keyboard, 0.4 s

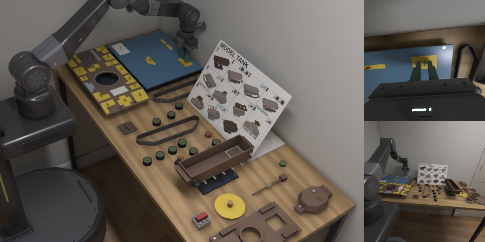R 86 1239 1769, 0 100 0, 55 0 -83, 17. Base. Camera 2102, 4 68 73, 100 -5 0

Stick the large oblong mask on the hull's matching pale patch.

> f6
